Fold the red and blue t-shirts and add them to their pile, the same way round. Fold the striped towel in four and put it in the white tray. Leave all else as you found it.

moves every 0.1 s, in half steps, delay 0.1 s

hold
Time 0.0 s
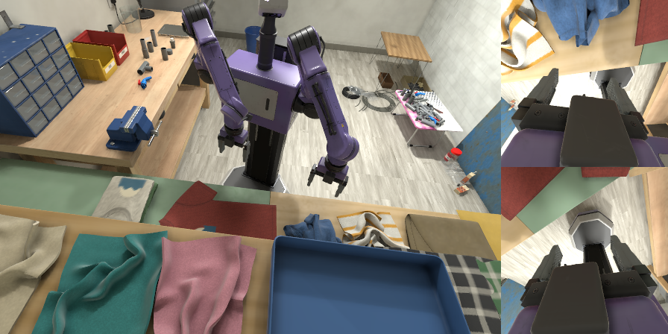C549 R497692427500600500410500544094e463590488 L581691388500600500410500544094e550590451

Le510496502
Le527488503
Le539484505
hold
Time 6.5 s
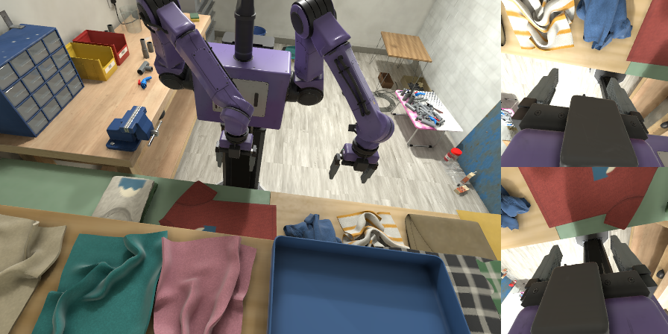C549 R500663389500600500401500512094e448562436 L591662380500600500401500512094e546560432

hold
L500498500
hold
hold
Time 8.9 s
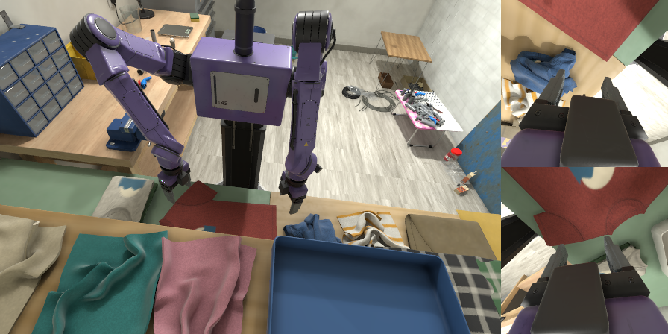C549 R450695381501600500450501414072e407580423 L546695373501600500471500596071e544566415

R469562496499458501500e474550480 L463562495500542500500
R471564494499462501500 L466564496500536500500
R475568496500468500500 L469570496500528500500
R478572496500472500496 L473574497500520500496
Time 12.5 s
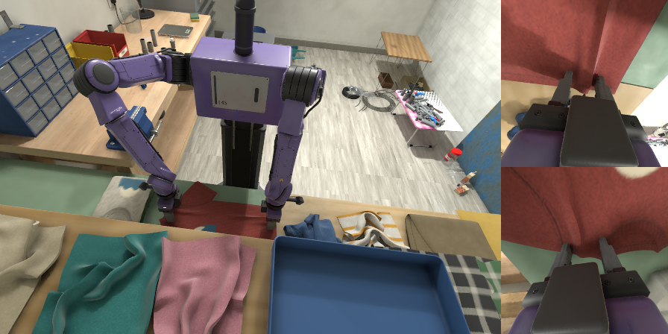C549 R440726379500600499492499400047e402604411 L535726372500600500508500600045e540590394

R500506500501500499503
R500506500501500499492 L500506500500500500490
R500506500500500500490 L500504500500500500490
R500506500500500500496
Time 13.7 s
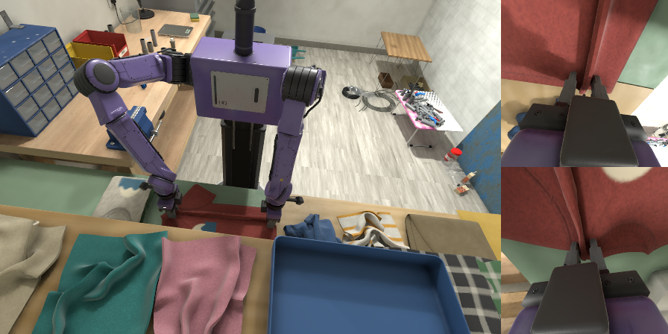C549 R441726379500600499492499400022e403604411 L535726372500600499508501600030e539590394

hold
R499508501501500501490 L499506499500500500491
R499508501501500501490
R499506501500500500503
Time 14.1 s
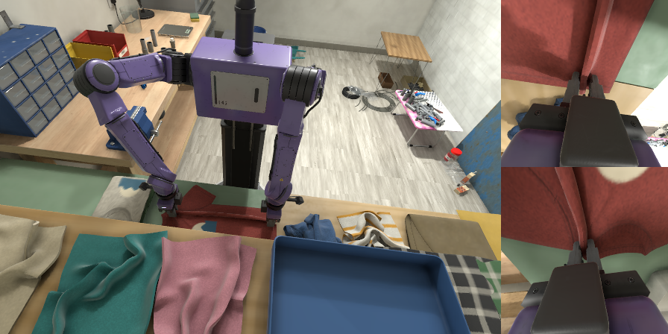C549 R441726379500600500492500400013e403604411 L535726372500600499508501600013e539590395

L500506500500500500503
R499508499501500499492 L500506500500500500494
R499508499503500500492 L500506500500500500492
hold
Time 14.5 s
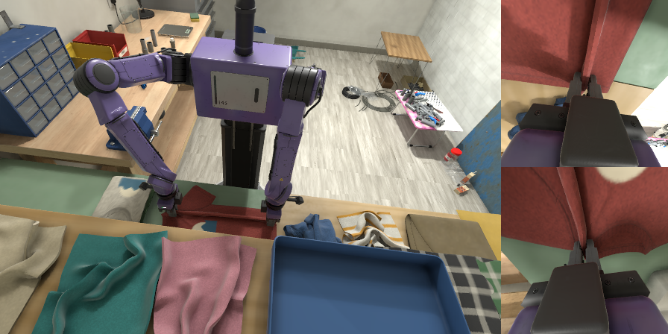C549 R441726379500600499492499400007e402604411 L535726372500600499508501600014e539590395

R500506500
hold
R499506501500500500500
hold
hold
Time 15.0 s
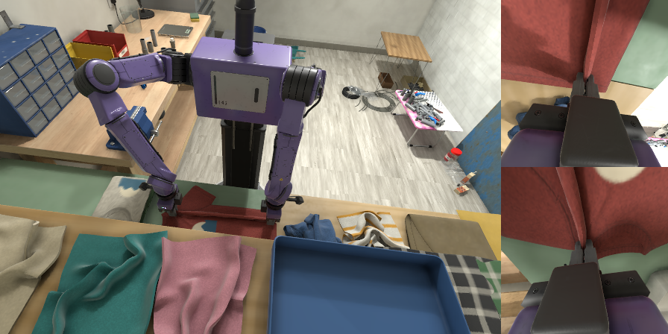C549 R441726379500600500492500400007e402604411 L535726372500600499508501600007e539590395

hold
hold
hold
hold
hold
hold
hold
hold
R500508500
hold
R500506500
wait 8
R499508501
hold
R499506501
hold
hold
hold
R500508500
hold
R500506500
hold
hold
hold
hold
hold
hold
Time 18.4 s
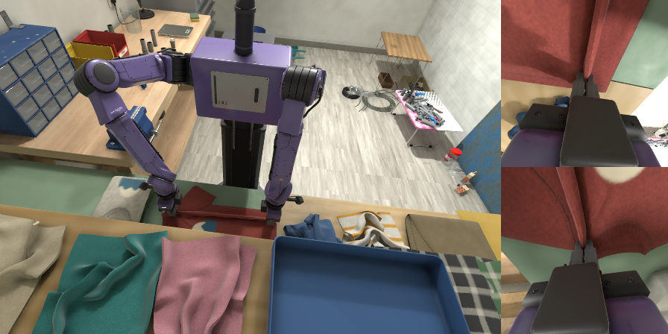C549 R441726379500600499492499400007e403604411 L535726372500600499508501600007e539590395

R499508501
hold
hold
R500506500
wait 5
R500508500
hold
R499506501
hold
hold
hold
hold
R499500499 L500500497503500500500
R499492496 L500492494
R499480493 L501480489503500500495
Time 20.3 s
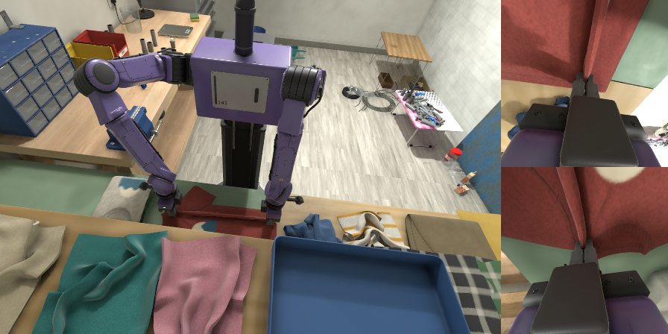C549 R440726379500600500492500400007e403603411 L535726372500600500508500600007e539590395

R498468489501500501500 L501468486
R499458487499502501495 L499458484499500501500
R498452483496502501500 L499454482496500501500
R497450479493502501500 L498450477491500502500
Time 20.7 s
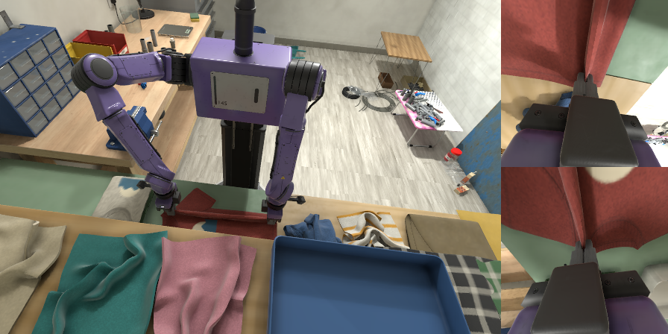C549 R440720377500600499492499400004e402601413 L535720369500600500508500600004e540587396

R496448474492502500500 L498448472490502501500
R496446471490502501500e490474522 L497446467490502501500
R496444469490502501500 L496444463490502501500
R495440464491502502500 L495440462490502501500
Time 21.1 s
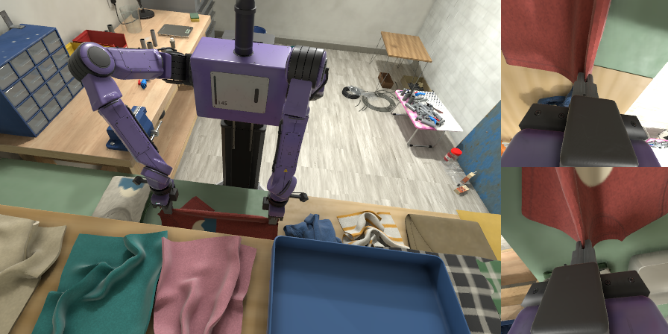C549 R439710372500600493490493401004e400594417 L535710363499600494509507599004e542579402

R495438462491502502500 L495438459490502501500
R493434457490500501500 L495436453490502501500
R494432454490500501500 L495432450490500501500
R492430450490502501500e495480518 L494428446490500501500
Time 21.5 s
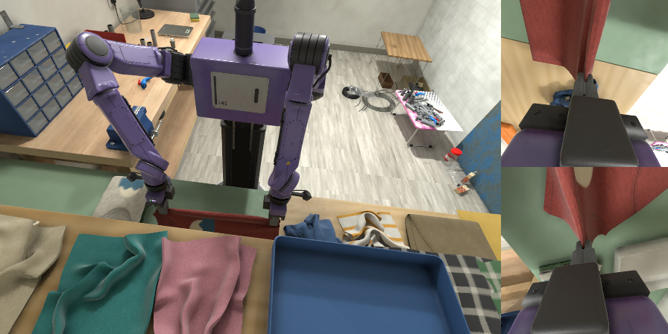C549 R439700365499599489490489401004e400591420 L534700357498599488510512599004e543575405

R494428449490502501500e498482515 L494428443490502501500
R494430449490502501500e499484514 L494430443490502501500
R494434452491502502500e502484511 L495434447492502500500
R493444460493502501500 L495444456
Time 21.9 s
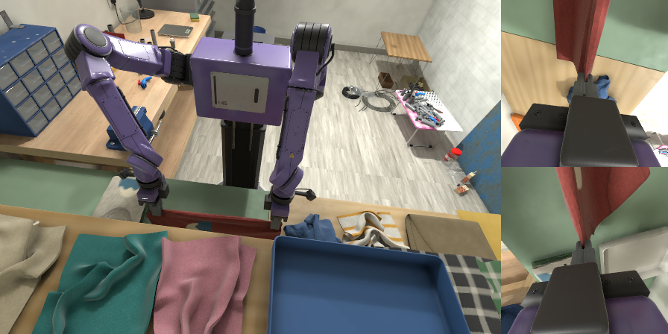C549 R438688357498599483489483402004e399587423 L533688347498598483511517598004e544570410

R496456469493500501500 L496456466494500500500
R497474481 L498474480
hold
hold
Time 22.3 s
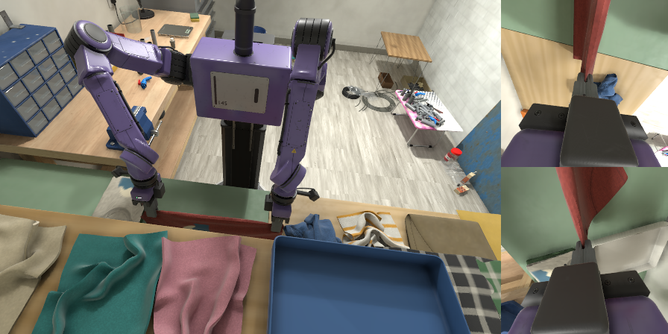C549 R437681352498598480489480403004e399585424 L532681342498598480511520597004e544569412

hold
hold
R500500500
hold
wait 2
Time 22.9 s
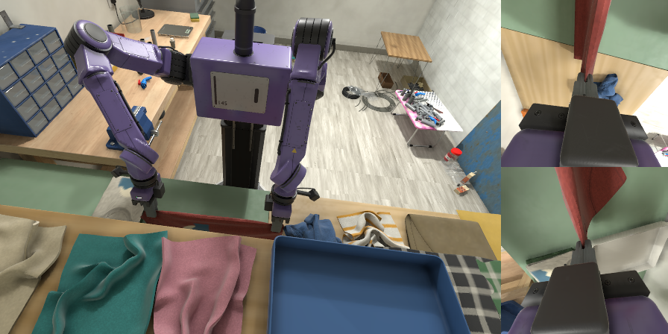C549 R437681352498598480489479403004e399585424 L532681342498598480511520597004e544568412

hold
hold
L500500500
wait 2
R500508506496500501500 L501510504496502501500
R501518513493500501500 L502520511493502501500
R503532521489502502500 L503532521487502501500
R504540529484502504500 L503538527483500502500
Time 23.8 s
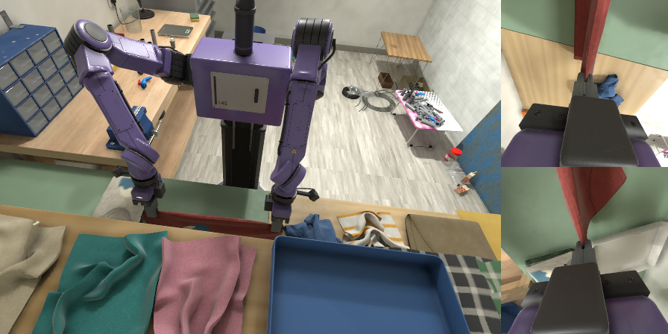C549 R437682352497597478489478403004e399585425 L532683342497598478511522597004e545569412

R506544533481500503500e507490502 L503544530480500502500
R505546536481500503500e507490502 L504546531480500502500
R505544536483500502500e509492498 L504546534482500501500
R504546537484500501500 L504546534483500502500
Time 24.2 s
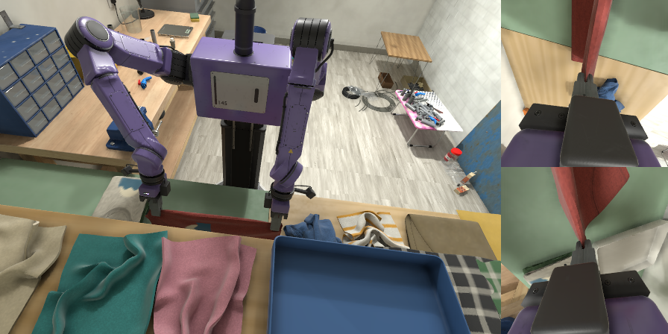C549 R438691358495594467489467406004e401583425 L533691348496594467511533594004e543569411

R505546538484498501500 L505546536484500501500
R505548541487498501500 L505546536486500502500
R504546540487500501500 L505546538487500501500
R504546540487500501500 L505546538487500501500e498524474
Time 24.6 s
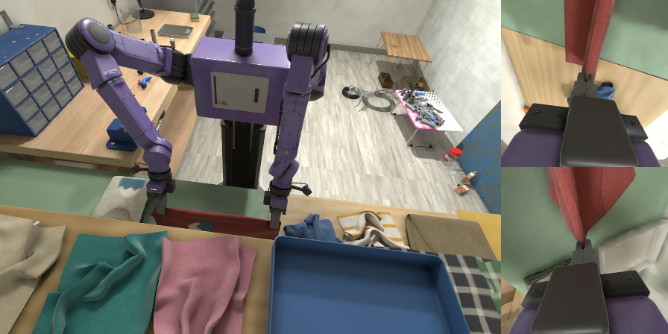C549 R438698364495591460489460409004e401584424 L534698353495591459511541591004e542571410

R505544538487500501500 L505546538487500501500e497528473
R505544538486500502500 L505544538487500501500e497532470
R505540538486500502500 L505542538489500502500
R507538540487500501500 L505538538489500502500e503534468
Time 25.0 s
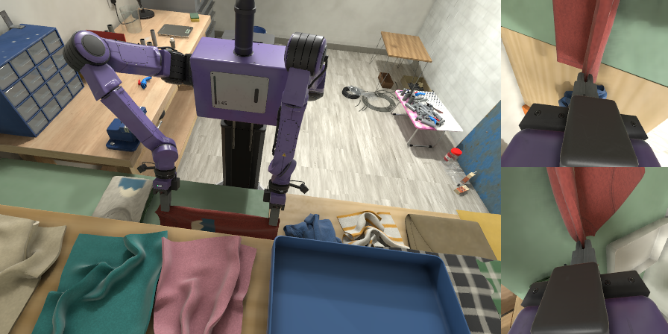C549 R439706371494588453490453412004e396592422 L534706359495588453511547587004e541576405

R507534540490500501500 L505534541489500502500e512534465
R505532541491500502500 L505532541490500501500e516534464
R507528543493500501500 L507530543493500501500
R505526544493500501500 L507528543493500501500
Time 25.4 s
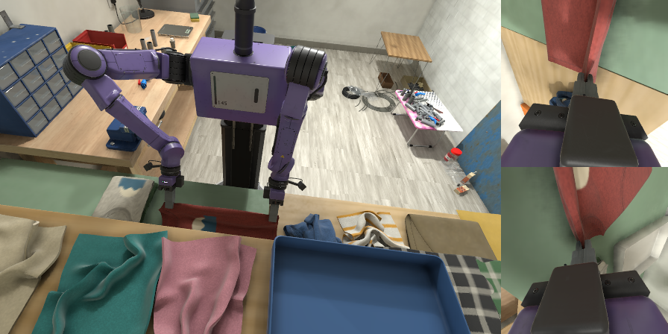C549 R440712377494585448490447416004e392600421 L535712366494585447510553584004e542582399

R505524544494500500500 L505524544e498534477
R505524544494500500500 L505522544494500500500e507536475
R504522543496500501500 L507520543e507534478
R505520541496500501500 L508520541496500501500e495534483
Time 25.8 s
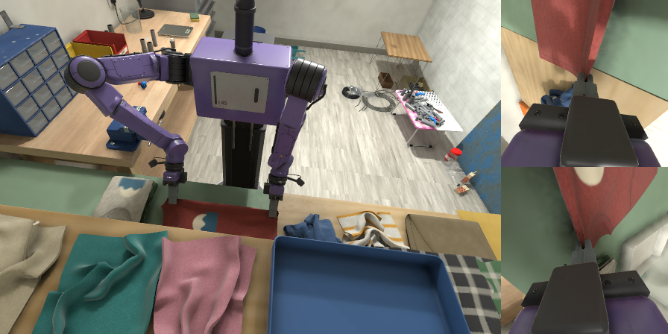C549 R441716385493583445490444418004e390607421 L536717374493583445510556582004e542587395

R505516541 L507518540e502534482
R505516541 L505516541e509534481
R504514537 L504514537e508530482
R503512533 L504512534e498526489
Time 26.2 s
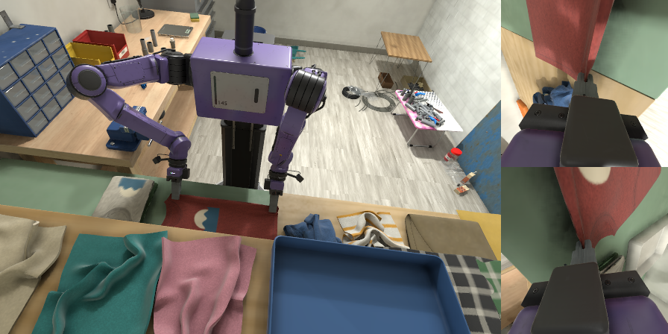C549 R442720393493582443491443419004e389614420 L537720382493582443509557581004e543594391

R503510527 L504510526
R502506520 L502506520
R501504513 L502504511
hold
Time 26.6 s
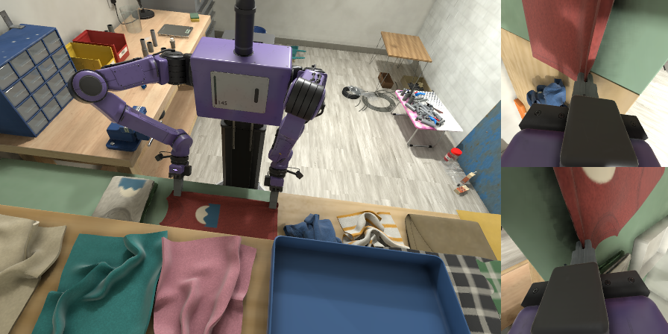C549 R442721397493582443491443419004e388616420 L538722386493582443510557581004e542597390

hold
hold
R500500500500500500522 L500500500500500500522
hold
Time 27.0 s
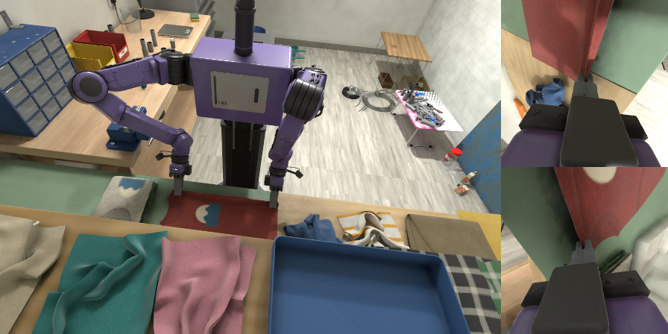C549 R442722398493582443491443419004e388617420 L538722386493582443510557581004e542598390

hold
hold
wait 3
R501496510503500500500 L502494511504500499500
R503492519507500499503 L503490521507500499503
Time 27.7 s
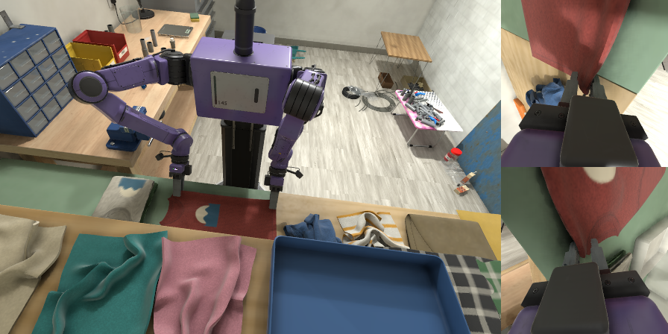C549 R442722398493582443491443419026e388616420 L538722386493582443510557581026e542597390

R503492519 L503482527511500498500
R502494511 L502484520
L499490511507500499500
hold
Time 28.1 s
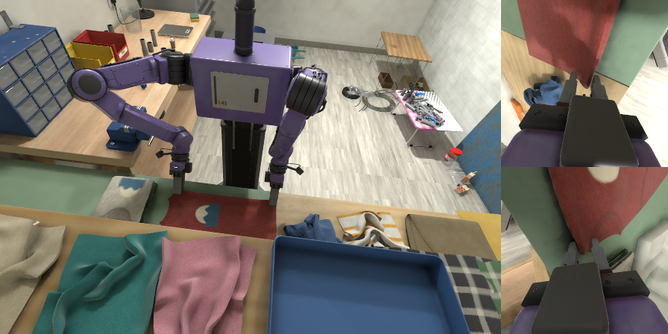C549 R443721400493584446490445417029e388615421 L538719390494585447510553584029e543594391

hold
hold
hold
hold
hold
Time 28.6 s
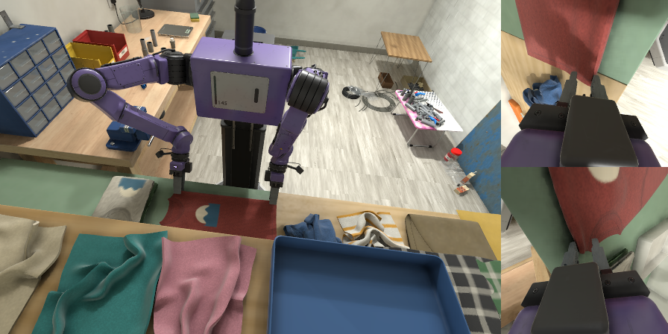C549 R443720400494584446490445417029e388615421 L538719390494586449510552585029e544593392

R500498500508500500500 L500498500506500497500
R500496500516500499500 L501494501513500496500
R501488501526500498500 L501488501521500497500
R501480504533500497500 L503482503530500497500
R501470504537500496500 L501474501533500497500
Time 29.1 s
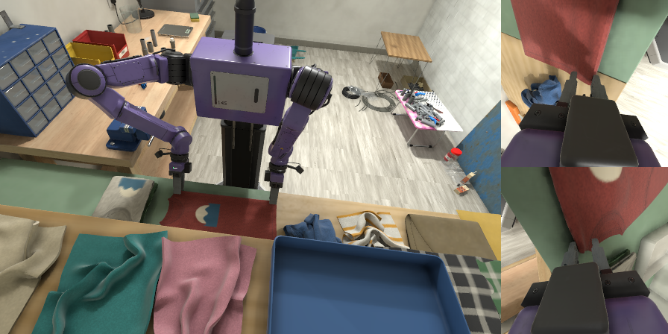C549 R443720400494588452490452413029e389611421 L538718391495589454511546588029e547589393

R500464503538500495507 L500468497534500496506
R499460496538500495500 L499464490534500496500
R496454484536500495508 L497458481534498496509
R495446464534502496500 L493450463534498496500
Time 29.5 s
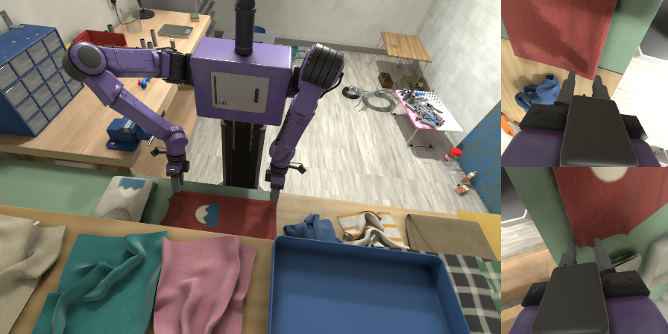C549 R443714401496596473489472404036e393596423 L538714390497596472512528595035e550578400

R495440447531502496500e550424516 L491444449533500497500
R499454455521502497500e528456513 L492456456523500498500e444478554
R501474475512500495500e508484509 Le483490520
Re503496503
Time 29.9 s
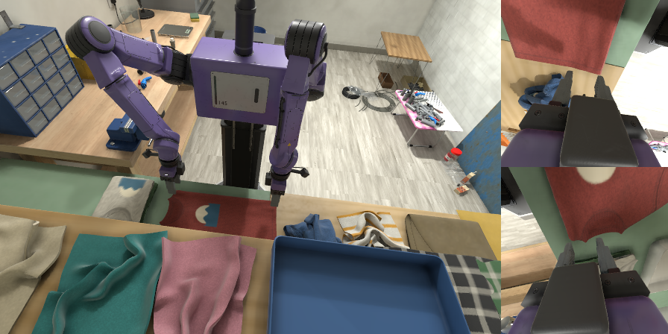C549 R442705394498600491488490401044e402582425 L537705383499599490512510599044e540570413

R500498497 Le520498490
hold
Le525498488
R500500497501500501507 L500498497500500500507
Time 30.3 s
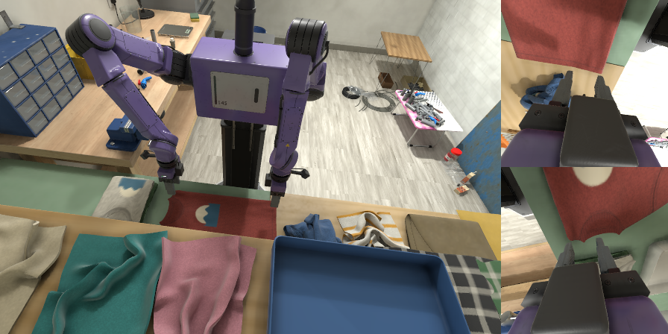C549 R442704393499600493488493401044e402581425 L537704382499600492512508599044e542569412

R497490476508500500500 L496490474507500499500e529500487
R494476449516500499506 L493478447516500499506e531504483
R491472425514500498500 L492474423514500498500e528510477
R490476412509500498505 L491476410510500499505e515516475
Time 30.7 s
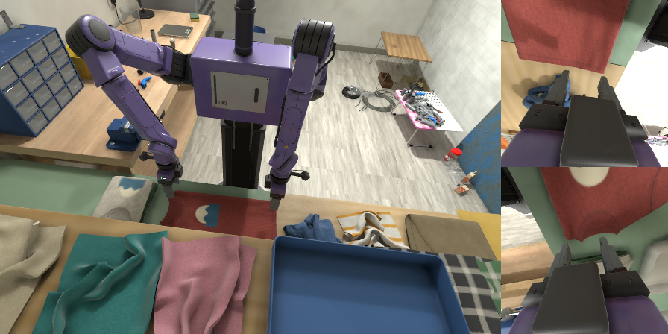C549 R441703390499600496488496401057e401583425 L536703379499600495512505599057e546569410

R490484409 L490484409504500499500e508522473
R488490413 L488488413
R491494427 L491492425
R493496442 L493496442
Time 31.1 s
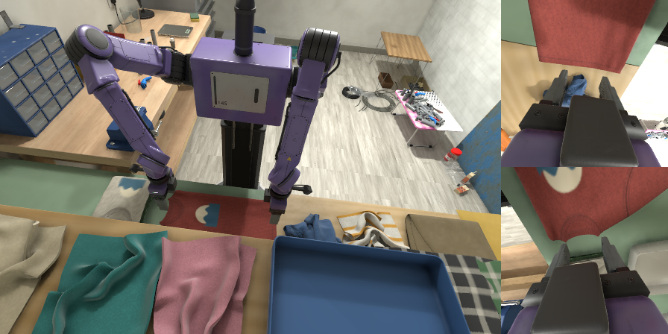C549 R440700375500600501488501401062e400587422 L535699364500600500512500599062e548573405

R496498463 L496498463
R499498482500500500503 L498498483499500501503
hold
hold
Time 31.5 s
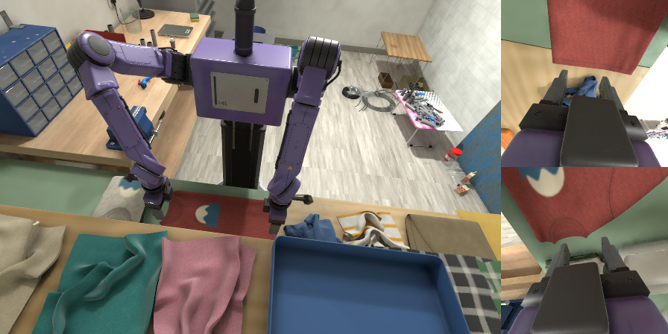C549 R439699367500600501488501401064e402590419 L534699356500600500512500599064e549576402

R500500500
hold
hold
hold
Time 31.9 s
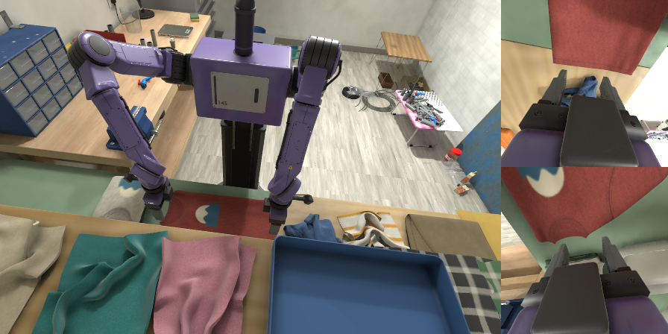C549 R439699367500600501488501401065e402590419 L534699356500600500512500599065e549575402

hold
R501518489 L499520493500500500497
R501538477500500500496 L498540483
R503562465 L498566472
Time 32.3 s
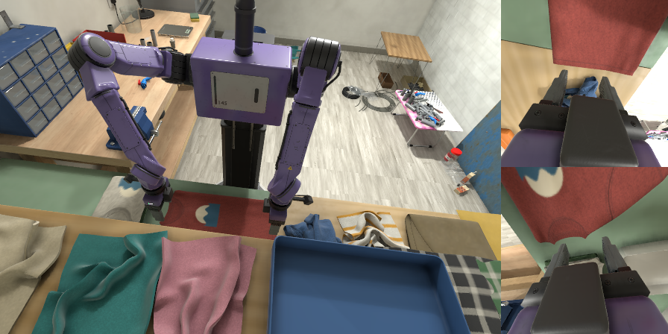C549 R439700366500600501488501401062e402590418 L534700355500600500512500599062e549576402

R503576459497500500500e518558457 L497580467501500499496
R502580466 L498582472
R501576477 L499576482
R501566489 L499566490
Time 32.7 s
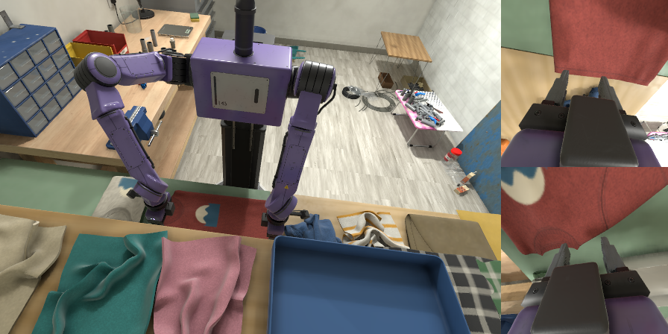C549 R439713360500600500488500401061e405599411 L533713350500600501512499599058e547586394

R500556494 L500556497
R500542497 L500542497
R499530499 L500528500
L500516500
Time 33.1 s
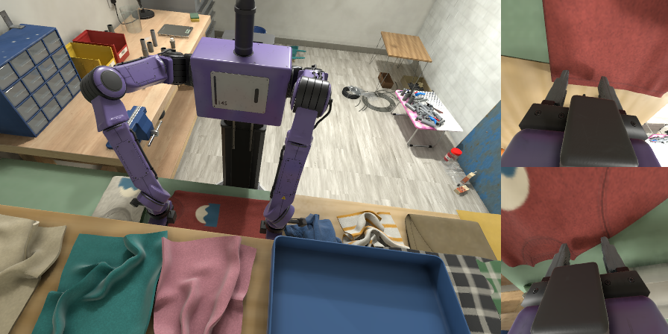C549 R439722358500600500488500401061e408606407 L533723349500600501512499599058e546595390

hold
hold
hold
hold
hold
